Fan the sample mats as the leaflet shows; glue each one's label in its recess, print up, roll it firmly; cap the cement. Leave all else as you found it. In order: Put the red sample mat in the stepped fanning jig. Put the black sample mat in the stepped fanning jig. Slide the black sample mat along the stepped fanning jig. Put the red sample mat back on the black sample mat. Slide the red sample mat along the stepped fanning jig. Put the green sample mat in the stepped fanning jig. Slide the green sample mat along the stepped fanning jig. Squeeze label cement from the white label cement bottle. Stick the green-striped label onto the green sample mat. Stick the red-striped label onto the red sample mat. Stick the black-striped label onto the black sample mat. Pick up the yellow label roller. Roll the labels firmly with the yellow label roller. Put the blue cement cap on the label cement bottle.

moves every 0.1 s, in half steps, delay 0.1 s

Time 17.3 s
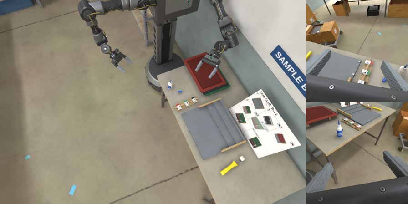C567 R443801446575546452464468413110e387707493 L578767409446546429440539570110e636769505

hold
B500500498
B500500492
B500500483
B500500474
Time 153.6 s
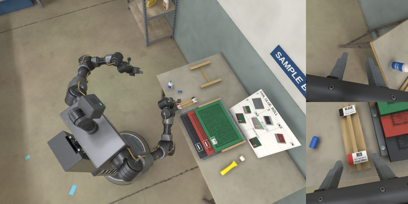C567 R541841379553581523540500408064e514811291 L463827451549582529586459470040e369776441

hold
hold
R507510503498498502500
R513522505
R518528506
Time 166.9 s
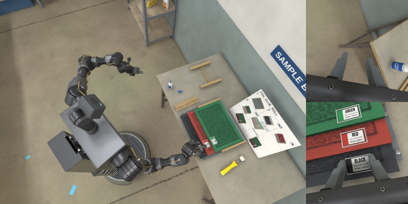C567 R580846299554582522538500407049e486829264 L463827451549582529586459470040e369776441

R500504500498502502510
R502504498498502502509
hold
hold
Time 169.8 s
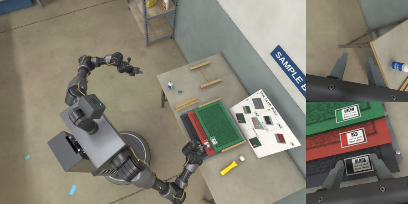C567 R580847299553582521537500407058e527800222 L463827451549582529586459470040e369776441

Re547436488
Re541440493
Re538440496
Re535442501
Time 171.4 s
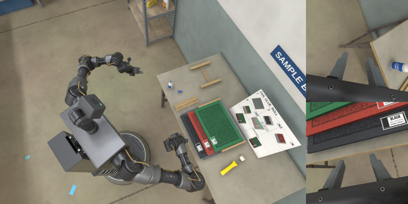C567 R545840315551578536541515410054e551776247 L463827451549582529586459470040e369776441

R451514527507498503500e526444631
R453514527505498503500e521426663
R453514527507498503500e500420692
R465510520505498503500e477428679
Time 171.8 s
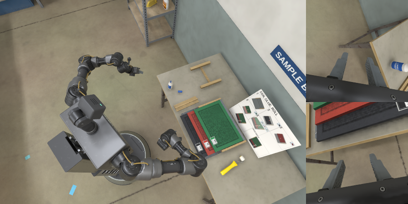C567 R536843320549577540542520411054e554768266 L463827451549582530586460470040e369776441

R484504510e477456611
Re489480543
hold
R500502498500500500500
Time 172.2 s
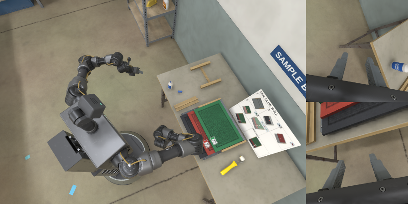C567 R532844322548577542543522412054e552758290 L463827451549582529586459470040e369776441

hold
hold
hold
R500492500e499492496 L500492498e500490498
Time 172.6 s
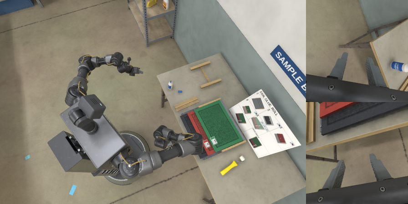C567 R532844322548577543543522412054e551758290 L463827451549582529586459470040e369776441

R500478500e501478496 L500478498e500476498
R500460500e500460500 L500460500e500460500
R498446498e498446511 L500446500e502452502
R498440498e498436517 L500440500e503446503
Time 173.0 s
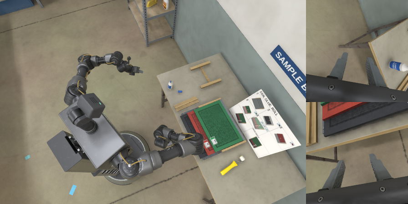C567 R532840322548577543543522412054e551755290 L463823451549582529586460470040e369772441

R500440500e497436515 L500440500e502444502
R500448500e498448502 L500448500e500448502
R500450500e500452498 L500450500e500450500
R500454498e501458494 L500454500e500452500
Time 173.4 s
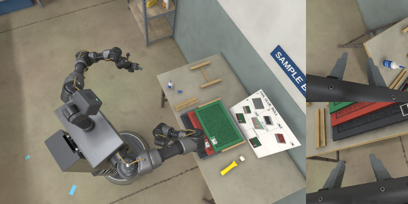C567 R532829323548577543543522412054e551743292 L463812451549582529586460470040e369762441

R500460500e503464485 L500460500e497456497
R500478500e503480485 L500476500e497470497
R500492500 L500492498
hold
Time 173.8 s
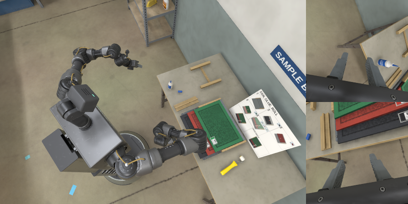C567 R532821322548577542543522412054e551736290 L463804451549582529586460470040e369753441

hold
hold
hold
B501500500
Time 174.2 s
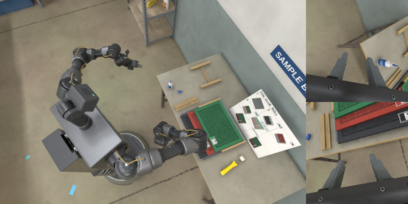C567 R532821323548577543543522412054e551736290 L463804451549582529586460470040e369753441

B506500497
B516500493
B528500487
B538499480
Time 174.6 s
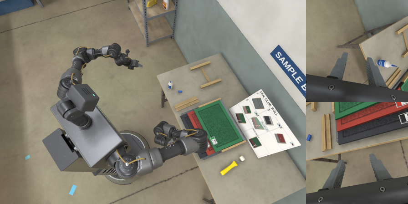C567 R533821324548576543543522412054e554736292 L465804452549582530586459469040e371753443

B547499475
R504502499 L508502500 B556498473
R502500498 B563498471
B566497469
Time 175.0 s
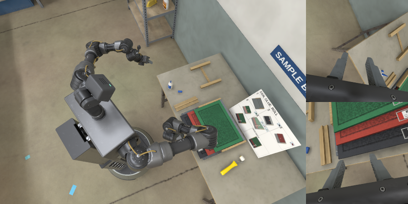C567 R549821329550577540538522410054e567736296 L488804461551582527584459465040e394753457

B569497470
B571497470
B570498473
B567498473
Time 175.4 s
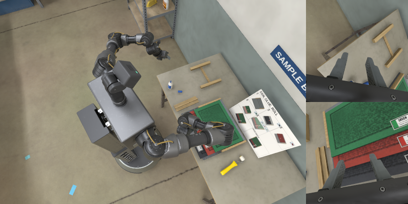C567 R574821335554577535529522407054e589736300 L525804471553582522581459458040e430753475

B563498474
B556498477
B548498482
R498498498 L496498499 B538499486
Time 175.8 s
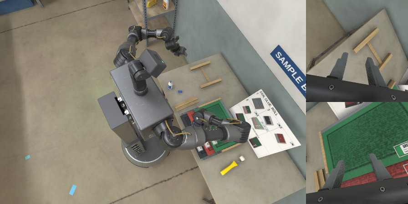C567 R597821338556577531522522405054e609736303 L559805479554582518578460452040e464753490

B528499490
L492496500 B518499494
hold
hold
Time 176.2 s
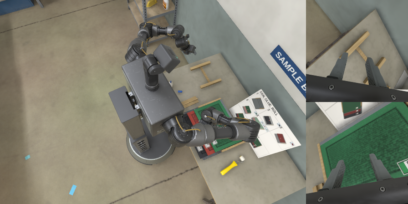C567 R609821340557577529519522404054e619736304 L575805482554582516576460449040e481753496

hold
hold
hold
hold
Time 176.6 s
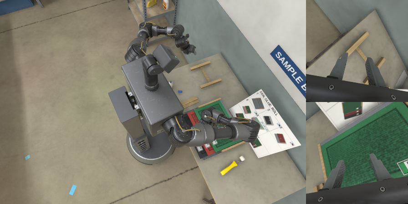C567 R608821340557577529519522404054e619736304 L574804481555582516576459449040e481753496

hold
hold
B500500500
R498500500
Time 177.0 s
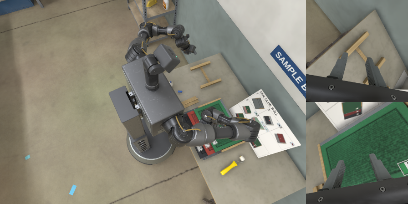C567 R608821340557577529519522404054e619736304 L575804481555582516576460449040e481753496

R497502503
R489506506500498502500e500510498
R482510512499498506500e495516485
R475514516500498508500e494524481
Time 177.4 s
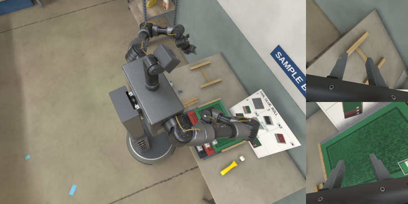C567 R607821341557577530520522404054e619736305 L575804481555582516576460449040e481753496

R468516521500498510500e494528493
R460518525501496512500e488534492
R453518531501494514500e487538488
R446518534501494516500e486544483
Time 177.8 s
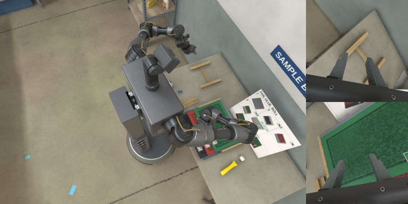C567 R602825344551580530519523405054e618741303 L575804481555582516576459449040e481753496

R442518535501494516500e483552485
R439516538502494518500e480556482
R436514543502492520500e477560478
R438510544505492522500e475558471
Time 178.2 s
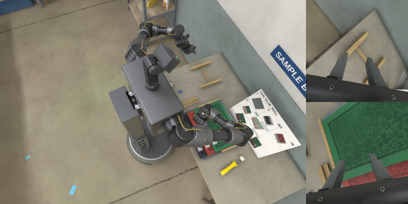C567 R591828351541585532520526406054e614751300 L575804481555582516576460449040e481753496

R438506546507492523500e470562467
R442502545509492523500e465564462
R446498544509490523500e461566459
R454494543511490522500e455566454
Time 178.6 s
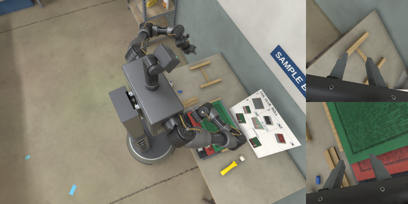C567 R578830361524589538521533408054e607766294 L575804481555582516576459449040e481753496

R462490541513492522500e451566451
R473486536514494519500e446566450
R486484530516494519500e441562443
R498484521517494515500e437558438
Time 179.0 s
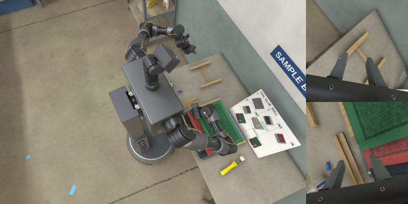C567 R571828369509588546521543412054e597778285 L575804481555582516576459449040e481753496

R511484512519496512500e433554435
R523484501520498508500e428550434
R535486490520500506500e426544432
R546490478519500502500e423538429
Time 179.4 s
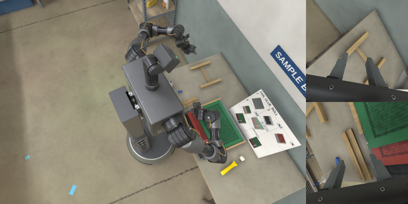C567 R574825371501583556519555419054e584787273 L575804481555582516576459449040e481753496

R558492463518502496500e421530427
R564496447517504492500e418524425
R569498432515506486500e417518426
R574500417513506483500e419512427
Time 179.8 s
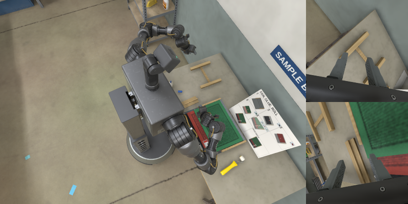C567 R585824363503576565519564425054e569792259 L575804481555582516576459449040e481753496

R575502404508506480500e419504427
R575500392505506476500e420496431
R573500382500506473500e422488433
R567496373498506470500e425484434
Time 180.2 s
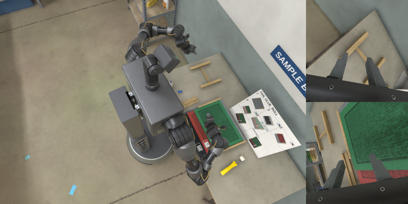C567 R600824343516571569525564428054e554791245 L575804481555582516576459449040e481753496

R564492368495506468500e427478438
R558488363491506467500e430474439
R552484362487504468500e435470446
R546478363485502468500e440468449
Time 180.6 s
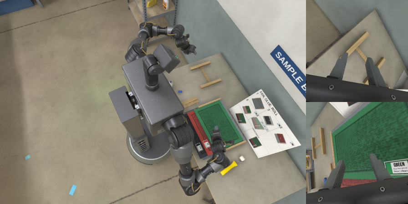C567 R612822317533569565536555424054e541786233 L575804481555582516576459449040e481753496

R541472366483502467500e445466453
R535468370481500467500e449464454
R529464377479500470500e454462459
R525462386480498472500e460462466
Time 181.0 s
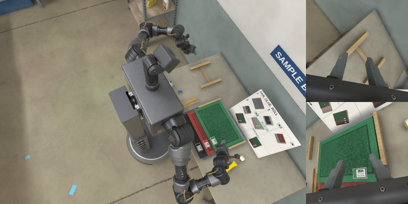C567 R618818295546567558544539419054e533781226 L575804481555582516576459449040e481753496

R521460399480498476500e465466471
R517460408481498478500e469468472
R513460419481498479500
R512464430484496481500
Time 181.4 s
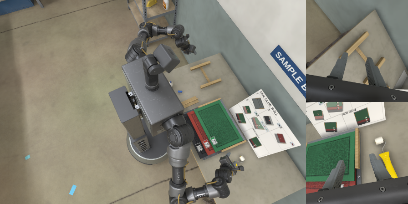C567 R623810274557566550551520416054e526774219 L575804481555582516576460449040e481753496

R510466441484496483500
R508472451487498486500
R504476462490498490500
R502484473492498493500
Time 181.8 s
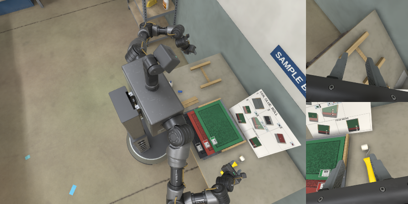C567 R624803262563564545554505416054e522769216 L575804481555582516576459449040e481753496

R502490483495500495500
hold
hold
hold
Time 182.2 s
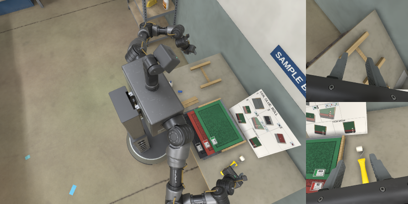C567 R625801258565563542555500416054e521768215 L575804481555582516576459449040e481753496

R500526502
R503556503
R505600503
R507626505
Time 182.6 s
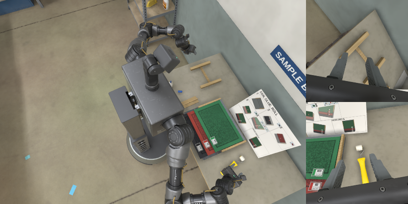C567 R625808258565563543555500416054e520772219 L574804481555582516576459449040e481753496

R510644508
R515640511500500500500
R517614513
R515580511
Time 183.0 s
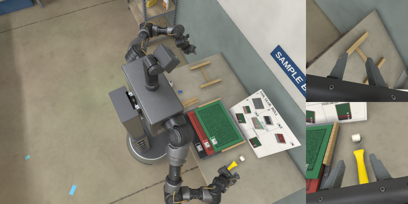C567 R627831259565563543555500417054e521781226 L575804481555582516576459449040e481753496

R510540508
hold
hold
hold
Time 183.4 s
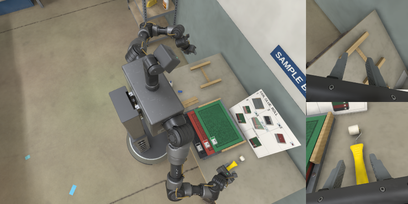C567 R630842261565563543555500416054e524785230 L575804481555582516576460449040e481753496

hold
R510514506
R519530512
R526540515e532520526
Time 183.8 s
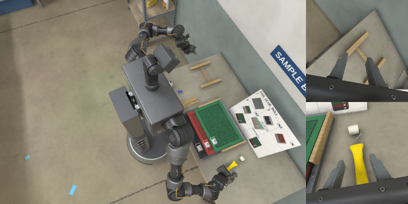C567 R630843262565563543555500416054e524786230 L574804481555582516576459449040e481753496

R528538514e532520526
R523530513e527516521
R517522511e521510514
Re512506508
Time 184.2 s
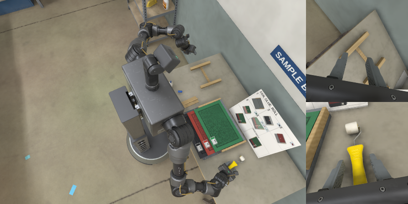C567 R635850265565563543555500416054e530789235 L575804481555582516576460449040e481753496

hold
hold
R500500500500500500460
R500500500500500500460
R500500500500500500460
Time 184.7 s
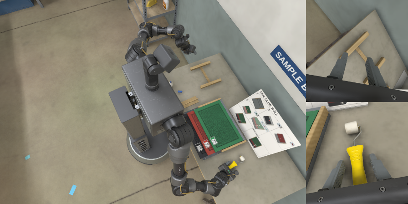C567 R636851265565563543555500416054e531790236 L575804481555582516576459449040e481753496

R500500500500500500460
R500500500500500500466
hold
hold
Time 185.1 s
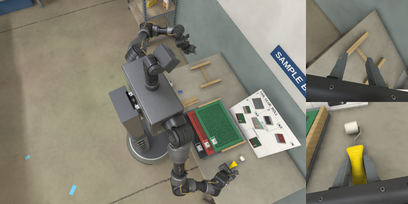C567 R636851265565563543555500416029e531790236 L575804481555582516576459449040e481753496

hold
hold
hold
R500478500
R498454502503500503500
